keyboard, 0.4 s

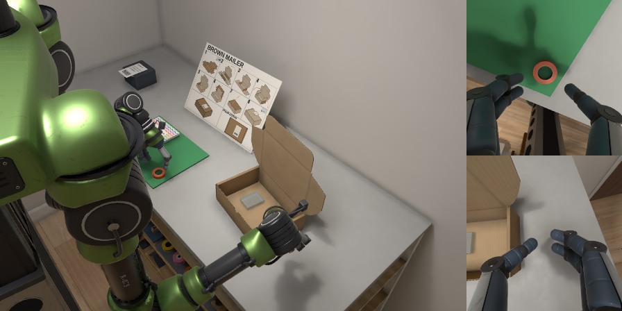R 176 882 637, 49 82 30, 52 0 -86, 19, tips 0 -19 145, 12 18 146, -12 18 147. L -272 966 1008, 0 100 0, 89 0 -45, 61, tips 0 39 146, 12 -38 147, -12 -39 147. Base. Camera 1839, 0 68 73, 100 0 0

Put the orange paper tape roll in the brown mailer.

L> d2 f34 w1
